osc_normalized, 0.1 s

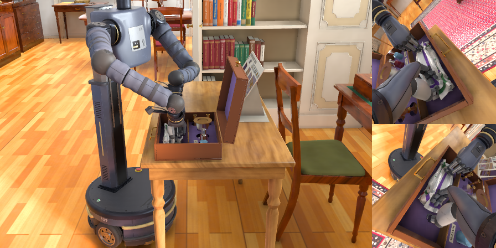R 502 -322 33, 8 -13 -99, -49 86 -15, 30, tips 15 25 125, 24 73 126, 7 68 126, -10 40 66, -21 39 59. L 398 -145 34, -8 13 -99, -49 86 15, 14, tips 16 -37 122, 23 -70 125, 6 -63 124, -10 -40 63, -21 -39 57. Base. Camera 1265 -1569 742, -45 80 -39, 88 48 -2

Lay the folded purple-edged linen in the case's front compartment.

[0.012, -0.012, 0.003, 0.000, 0.000, 0.000, 0.47, 0.000, 0.000, 0.000, 0.000, -0.009, -0.003, 0.000, 0.000, 0.000, 0.000, 0.000, 0.000, 0.000, 0.000, 0.000, -0.005, 0.008, 0.005, 0.000, 0.000, 0.000, 0.65, -0.010, 0.075, 0.020, 0.003, 0.012, 0.004, 0.000, -0.024, 0.010, 0.000, 0.000, 0.022, -0.008, -0.001, 0.024, 0.000, 0.000, 0.000]
